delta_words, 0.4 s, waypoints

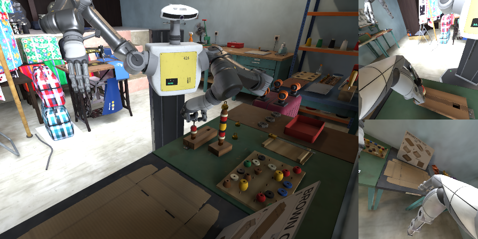R -338 227 741, 0 100 0, 34 0 -94, 104, tips 9 -10 133, 25 112 135, 7 113 135, -11 113 131. L 69 387 775, 4 93 36, 99 0 -10, 12, tips 17 -32 123, 18 -72 123, 7 -47 75, -11 -45 67. Base. Camera 1305, 1 44 90, 100 -1 0

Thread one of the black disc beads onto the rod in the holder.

R right 0 tipaway 0 L down 27 tipaway 0 close 3t501498500i500501500m500500501r500500500 B500500500
